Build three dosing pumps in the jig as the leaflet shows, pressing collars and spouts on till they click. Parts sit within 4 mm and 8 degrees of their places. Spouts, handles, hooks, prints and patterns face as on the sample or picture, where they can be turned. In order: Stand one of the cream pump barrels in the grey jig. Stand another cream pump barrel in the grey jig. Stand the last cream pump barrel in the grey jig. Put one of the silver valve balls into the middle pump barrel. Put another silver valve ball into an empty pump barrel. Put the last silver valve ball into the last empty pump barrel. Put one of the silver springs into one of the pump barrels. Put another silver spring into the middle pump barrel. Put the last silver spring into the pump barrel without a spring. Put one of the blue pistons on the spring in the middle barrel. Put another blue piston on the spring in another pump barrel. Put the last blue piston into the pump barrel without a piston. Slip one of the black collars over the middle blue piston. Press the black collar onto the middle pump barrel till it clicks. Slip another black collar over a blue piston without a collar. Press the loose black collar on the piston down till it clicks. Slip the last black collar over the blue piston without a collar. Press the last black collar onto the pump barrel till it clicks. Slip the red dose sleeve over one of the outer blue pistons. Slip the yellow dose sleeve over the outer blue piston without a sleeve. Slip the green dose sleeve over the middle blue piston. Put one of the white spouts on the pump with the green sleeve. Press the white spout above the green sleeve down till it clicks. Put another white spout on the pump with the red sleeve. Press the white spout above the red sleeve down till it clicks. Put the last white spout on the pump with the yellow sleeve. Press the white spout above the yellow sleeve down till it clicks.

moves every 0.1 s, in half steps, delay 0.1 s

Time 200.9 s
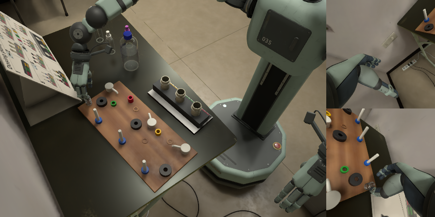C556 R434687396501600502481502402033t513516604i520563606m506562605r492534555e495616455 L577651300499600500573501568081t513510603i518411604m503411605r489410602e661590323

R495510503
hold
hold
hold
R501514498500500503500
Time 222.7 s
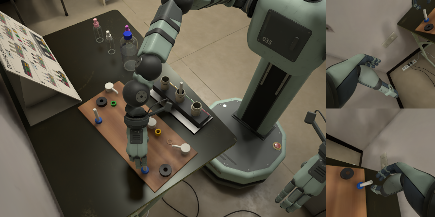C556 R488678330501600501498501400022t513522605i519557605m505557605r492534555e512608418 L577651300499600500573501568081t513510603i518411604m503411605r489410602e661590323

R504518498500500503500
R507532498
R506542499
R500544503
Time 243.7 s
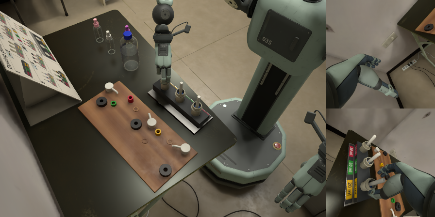C556 R505677409502600501498501400049t512509605i520570605m505571605r492533555e507610500 L577651300499600500573501568081t513510603i518411604m503411605r489410602e661590323

R502492501
R502476501
R502458501
R502444501
R495450491
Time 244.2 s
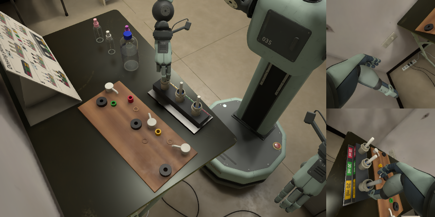C556 R505671409502600501498501400050t512508605i520570605m505571605r492533555e509608500 L577651300499600500573501568081t513510603i518411604m503411605r489410602e661590323

R477478467
R463508443
R453534430
R450550428499500502500
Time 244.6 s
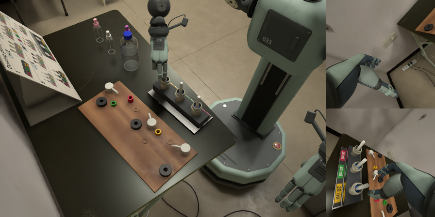C556 R499668401502600501498501400050t512508605i520570605m505571605r492533555e505600489 L577651300499600500573501568081t513510603i518411604m503411605r489410602e661590323

R450554428
R452552429499502502500e473514408
R450552428500502503500e476522407
R453552430
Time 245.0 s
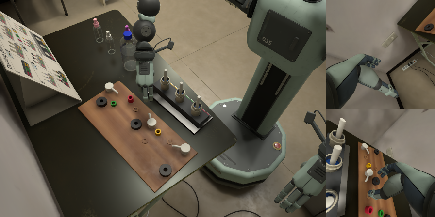C556 R488680385501600502497502400050t512508605i520570605m505571605r492533555e499601469 L577651300499600499573501568081t513510603i518411604m503411605r489410602e661590323

R457552435
R467546451
R480540474
R492526491
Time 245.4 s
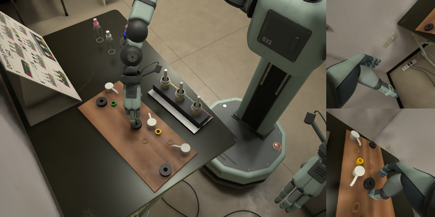C556 R479691372500600502497502400050t512508605i520570605m505571605r492533555e497607455 L577651300499600500573501568081t513510603i518411604m503411605r489410602e661590323

R500512500
R502502501499500502500
hold
hold
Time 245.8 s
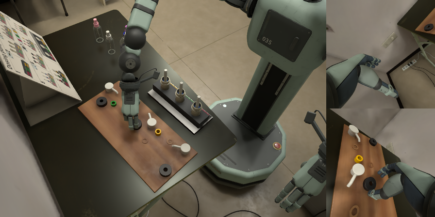C556 R479693372500600501497501400050t512508605i520570605m505571605r492533555e497608454 L577651300499600500573501568081t513510603i518411604m503411605r489410602e661590323

R500498503
hold
R500498503
R500498503
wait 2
R501516498
R502532497
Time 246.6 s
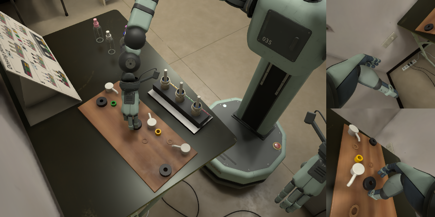C556 R478693372500600501497501400050t512508605i520570605m505571605r492533555e497609454 L577651300499600500573501568081t513510603i518411604m503411605r489410602e661590323

R503536500
R502528501
R502516501
R502504501
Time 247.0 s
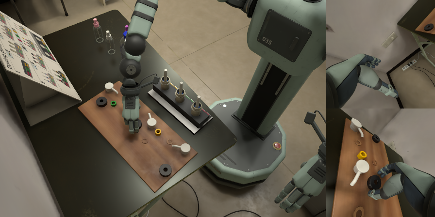C556 R479701371500600501498501400050t512508605i520570605m505571605r492533555e496612452 L577651300499600500573501568081t513510603i518411604m503411605r489410602e661590323

hold
hold
Rt500503500i500496500m500497500
Rt500506500i500493500m500493500
Rt500509500i500493500m500490500
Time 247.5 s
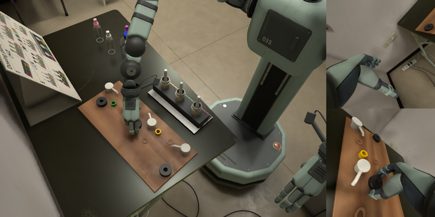C556 R479701371500600501497501400044t512511605i520567605m505568605r492533555e496612452 L577651300499600500573501568081t513510603i518411604m503411605r489410602e661590323

Rt500504500i500495500m500495500
Rt500504500i500495500m500495500
Ri500499500m500499500
Rt501508498i499498499m500498499r500501499
Rt501510498i499498499m500498499r500500497
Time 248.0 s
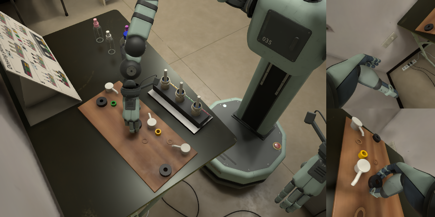C556 R479701371500600501497501400035t512514605i520562605m505562605r492533555e496612452 L577651300499600500573501568081t513510603i518411604m503411605r489410602e661590323

R500490503t501510498i499495499m500495499
R502476501t500507499r500500498
R514458508t500505499m500496499r500500498
R535444520i500496500r500500498
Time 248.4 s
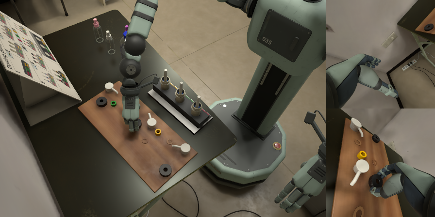C556 R479698372500600501497501400034t513516604i520563605m505562605r492534552e497609454 L577651300499600500573501568081t513510603i518411604m503411605r489410602e661590323

R551438532r500500498e506466548
R562434538t500507499r500501498
R568434540t500508499
R570432540t500509499i499496499m500496499
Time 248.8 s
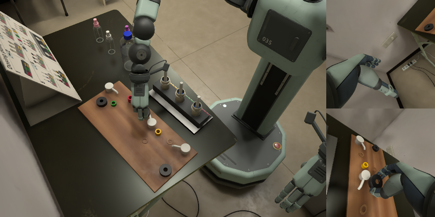C556 R490684378500600501497501400034t513515604i520562605m505562605r492534550e499601465 L577651300499600500573501568081t513510603i518411604m503411605r489410602e661590323

R569434541i499495499r500501498
R568434540t500509499
R566438539
R562442538r500501499
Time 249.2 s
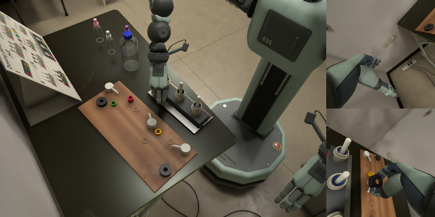C556 R504670386500600501497501400034t512516604i520562605m505562605r492535548e504594476 L577651300499600500573501568081t513510603i518411604m503411605r489410602e661590323

R549462531
R531490519
R515506510t500508499i500496500
R505508504t500506499i500497499m500497499r500500501
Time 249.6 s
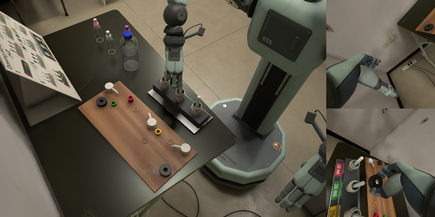C556 R513665391500600501497501400034t512516604i520562605m505562605r492536547e506592481 L577651300499600500573501568081t513510603i518411604m503411605r489410602e661590323

Rr500499501
hold
Ri500497500m500497500r500499501
R502498501
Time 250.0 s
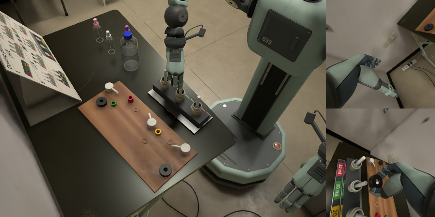C556 R514665391500600501497501400034t512515604i520562605m505562605r492535548e506592481 L577651300499600500573501568081t513510603i518411604m503411605r489410602e661590323

hold
R503500500
hold
hold
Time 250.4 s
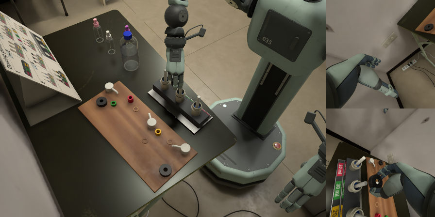C556 R514665391500600501497501400034t512515604i520562605m505562605r492535549e506592480 L577651300499600500573501568081t513510603i518411604m503411605r489410602e661590323

hold
R510500510498500503500
R521504519495500506500
R521510522493500505500
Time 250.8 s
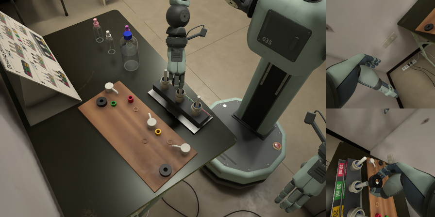C556 R516666392498600500497500400034t512515604i520562605m505562605r492535549e506593482 L577651300499600500573501568081t513510603i518411604m503411605r489410602e661590323

R516516515495500503500
R508520509
R503522502
R502518501
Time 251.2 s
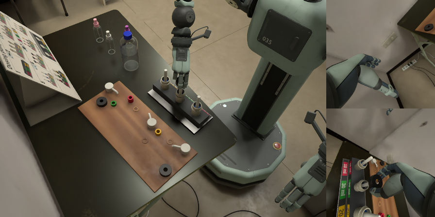C556 R518670394496600498497498400034t512515604i520562605m505562605r492535549e505595483 L577651300499600500573501568081t513510603i518411604m503411605r489410602e661590323

R502512501t501507500
R503506502
hold
hold
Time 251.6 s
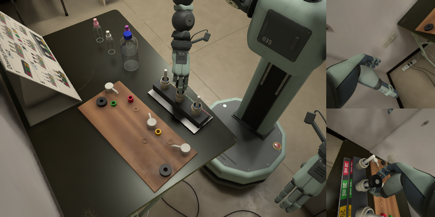C556 R518672394496600498497498400034t513515605i520562605m505562606r492535549e505596483 L577651300499600500573501568081t513510603i518411604m503411605r489410602e661590323

hold
R499514502
R499526502e489518491
R499530502e489522489
R500528500
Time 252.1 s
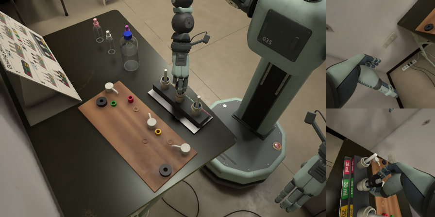C556 R518676394496600498497498400034t513515605i520562605m505562606r492535549e503599482 L577651300499600500573501568081t513510603i518411604m503411605r489410602e661590323

R502522501
R502516501
R502514501
R502514501
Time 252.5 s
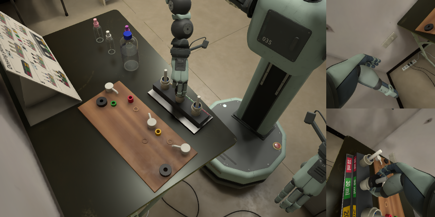C556 R517680394496600498497498400034t513515605i520562605m505562606r492535549e502600481 L577651300499600500573501568081t513510603i518411604m503411605r489410602e661590323

R502508501
hold
R502500501
hold
Rt501505499i499497500m500497499
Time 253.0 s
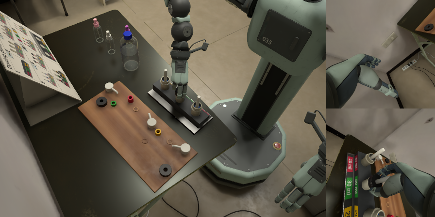C556 R518682394496600498497498400034t513515605i520562605m505562606r492535549e502601480 L577651300499600500573501568081t513510603i518411604m503411605r489410602e661590323

Rt500502500i500499500m500499500
Rt500499500i500501500m500501500
hold
Rt500499500i500501500m500501500
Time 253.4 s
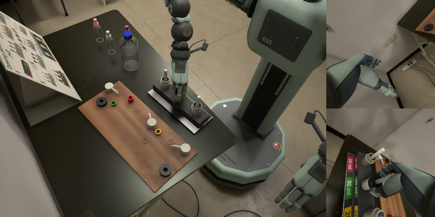C556 R518682394496600498497498400036t513514605i520563606m505563606r492535549e502601480 L577651300499600500573501568081t513510603i518411604m503411605r489410602e661590323

Rt500499500i500501500m500501500
Rt500497500i500503500m500503500
Rt500495500i500505500m500505500r500499502
Rt500496500r500499504
Rt500498500r500499505
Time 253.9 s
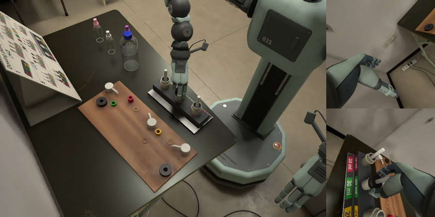C556 R518682394496600498497498400044t513510605i520567606m505567606r492534550e502601480 L577651300499600500573501568081t513510603i518411604m503411605r489410602e661590323

R500498503r500500504
R502492501501500498500t500501500r500500503
R502484501505500497500
R500480500505500497500
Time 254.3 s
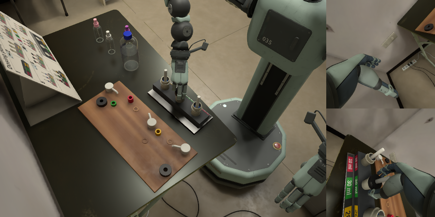C556 R518681394497600499497498400046t513510605i520569606m505568606r492534555e502600480 L577651300499600500573501568081t513510603i518411604m503411605r489410602e661590323

R501482498504500495500
R503488500
hold
hold
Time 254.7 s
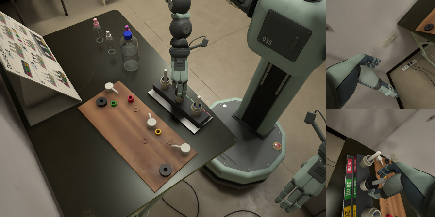C556 R518678394500600501497501400046t513510605i520569606m505568606r492534555e503598479 L577651300499600500573501568081t513510603i518411604m503411605r489410602e661590323

hold
Rt500501500i499496500m500496500
Rt500505500i499493500m500492500
Rt500508500i500490500m500489500
Rt500511500i500489500m500489500
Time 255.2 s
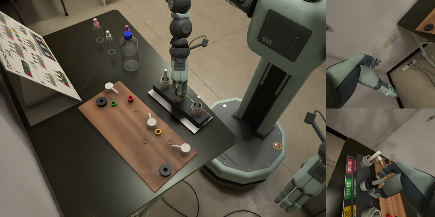C556 R518678394500600501497501400035t513514605i520562606m505561606r492534555e503598479 L577651300499600500573501568081t513510603i518411604m503411605r489410602e661590323

Rt500511499i500494499m500494499
Rt500506499i500494499m500495499
Rt500503500i500498500m500499500
Rt501508498i499496500m500496499
Rt499500500i500500501m500499500
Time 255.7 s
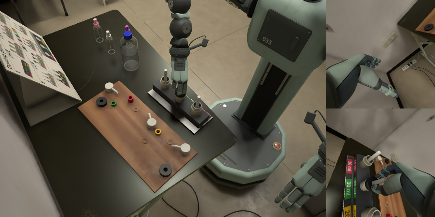C556 R518678394500600501497501400018t513524605i520554605m505554605r492534555e503598479 L577651300499600500573501568081t513510603i518411604m503411605r489410602e661590323

Rt500502500i500499500m500499500
R502504501t501511496i500494498m499495498r500500499
R502510501t500501500i500499500m500501500r500500501
R500514503t500498501m500501501
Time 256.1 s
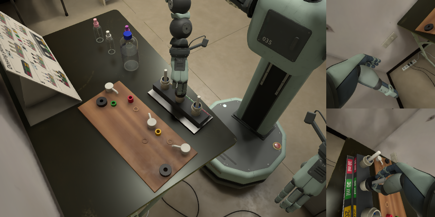C556 R518679394500600501497501400006t513531603i520550605m505550604r492534555e502599479 L577651300499600500573501568081t513510603i518411604m503411605r489410602e661590323

R499516504t499494502i500503501r500500501
R498520506t499495502
R498526509503500500500i501504501m500501501
R498530509t499494501m500502501
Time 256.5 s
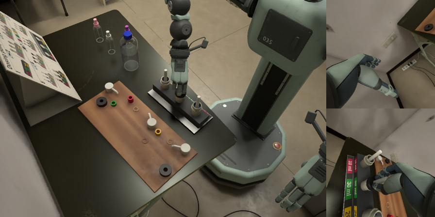C556 R518680394499600500497500400009t513528604i519550605m505551605r492534556e502600479 L577651300499600500573501568081t513510603i518411604m503411605r489410602e661590323

R497534510i501505501m500503501
Rt498493501i501505501
R497534510i501506501
Rt498493502i501506502m500503502
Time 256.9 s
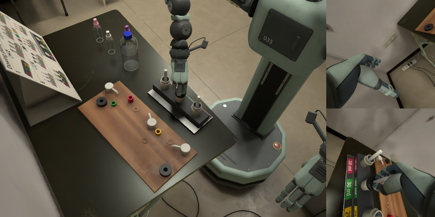C556 R518680394499600500497500400010t513528603i520550604m505551604r492534556e502600479 L577651300499600500573501568081t513510603i518411604m503411605r489410602e661590323

Rt499498501i500503501m500501501
Rt500504499i500499500m500498499r500500498
Rt500510497i500497499m500495498
Rt501511497i499496499r500500497
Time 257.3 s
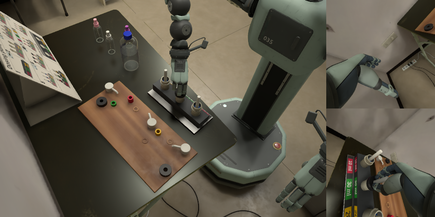C556 R518680394499600500497500400009t513528603i520550604m505551604r492534555e502600479 L577651300499600500573501568081t513510603i518411604m503411605r489410602e661590323

Rt501512497i499495499m500496499
Rr500500498
Rt501510497i499495499r500500498
Rt500508498i500497500m500499500r500500498
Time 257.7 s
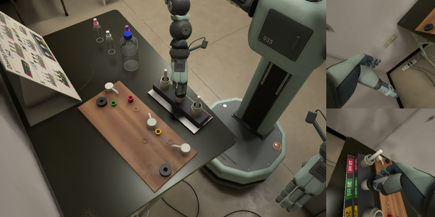C556 R518680394500600500497500400005t514530603i519549604m505547603r492534552e502600479 L577651300499600499573501568081t513510603i518411604m503411605r489410602e661590323

R499522504t500505499i500499500m500500501r500500498
R500510503t500504500i500500501m500501501r500500498
R500500500t499502500i500501501r500500498
R503490500t499500500m500502500r500501499
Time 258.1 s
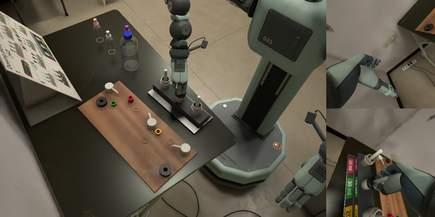C556 R518680394500600501497501400005t514530603i519549604m505548604r492534550e502599479 L577651300499600500573501568081t513510603i518411604m503411605r489410602e661590323

R502490501t499499500i500502500
R503492502t500498501i500501500m500501501r500501502
Rt500497501i500502500m500503501r500500503
Rr500499504
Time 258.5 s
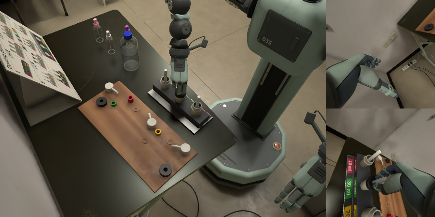C556 R518679394500600502497502400009t513529604i519551605m505550605r492535550e503598479 L577651300499600500573501568081t513510603i518411604m503411605r489410602e661590323

Rt500498500r500499505
hold
hold
Rt500496500i500504500m500504500
